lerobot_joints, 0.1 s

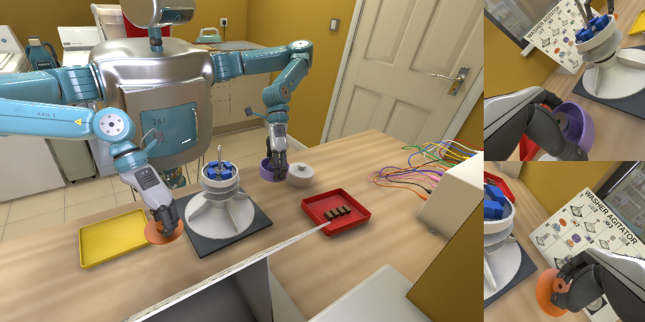R joints 118 50 -108 118 61 -64 70, 548 -183 915, 1 0 -100, 99 14 1, 25, tips 15 25 124, 24 65 126, 6 65 125. L joints 126 58 -120 127 63 -49 55, 496 188 893, 0 0 -100, -90 44 0, 85, tips 15 4 124, 21 -96 125, 4 -96 125. Torso joints 206. Base. Camera 932 -271 1328, -66 51 -56, 58 81 4
{"right_j1.pos": 118.4, "right_j2.pos": 49.8, "right_j3.pos": -107.6, "right_j4.pos": 118.2, "right_j5.pos": 61.1, "right_j6.pos": -63.5, "right_j7.pos": 69.6, "right_grip.pos": 26, "right_thumb_x.pos": 14.8, "right_thumb_y.pos": 25.1, "right_thumb_z.pos": 124.3, "right_index_x.pos": 24.2, "right_index_y.pos": 64.7, "right_index_z.pos": 126.0, "right_middle_x.pos": 6.4, "right_middle_y.pos": 65.3, "right_middle_z.pos": 125.2, "left_j1.pos": 125.7, "left_j2.pos": 57.6, "left_j3.pos": -120.1, "left_j4.pos": 127.1, "left_j5.pos": 63.0, "left_j6.pos": -48.5, "left_j7.pos": 54.7, "left_grip.pos": 88, "left_thumb_x.pos": 15.1, "left_thumb_y.pos": 3.7, "left_thumb_z.pos": 124.4, "left_index_x.pos": 21.3, "left_index_y.pos": -95.9, "left_index_z.pos": 125.3, "left_middle_x.pos": 4.1, "left_middle_y.pos": -95.8, "left_middle_z.pos": 125.4, "t1.pos": 205.5, "forward.pos": 0.0, "left.pos": 0.0, "turn_left.pos": 0.0}

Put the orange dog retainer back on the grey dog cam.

{"right_j1.pos": 124.5, "right_j2.pos": 48.9, "right_j3.pos": -104.7, "right_j4.pos": 116.9, "right_j5.pos": 70.4, "right_j6.pos": -66.9, "right_j7.pos": 64.9, "right_grip.pos": 10, "right_thumb_x.pos": 16.0, "right_thumb_y.pos": 34.8, "right_thumb_z.pos": 122.4, "right_index_x.pos": 23.2, "right_index_y.pos": 59.1, "right_index_z.pos": 124.1, "right_middle_x.pos": 6.4, "right_middle_y.pos": 62.8, "right_middle_z.pos": 124.6, "left_j1.pos": 132.6, "left_j2.pos": 60.2, "left_j3.pos": -118.6, "left_j4.pos": 126.0, "left_j5.pos": 74.1, "left_j6.pos": -51.4, "left_j7.pos": 46.9, "left_grip.pos": 72, "left_thumb_x.pos": 15.3, "left_thumb_y.pos": -9.1, "left_thumb_z.pos": 126.1, "left_index_x.pos": 20.9, "left_index_y.pos": -87.5, "left_index_z.pos": 126.3, "left_middle_x.pos": 4.1, "left_middle_y.pos": -91.0, "left_middle_z.pos": 125.6, "t1.pos": 206.7, "forward.pos": 0.0, "left.pos": 0.0, "turn_left.pos": 0.0}
